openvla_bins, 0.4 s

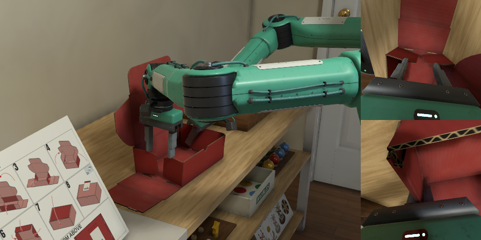R 34 63 1635, -41 73 55, -55 28 -79, 12. L -55 81 1427, -3 93 35, -83 -22 51, 63. Base. Camera 664, 2 -94 -35

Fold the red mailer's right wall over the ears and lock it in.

127 130 127 127 127 128 25 127 119 126 130 127 130 149 128 128 128
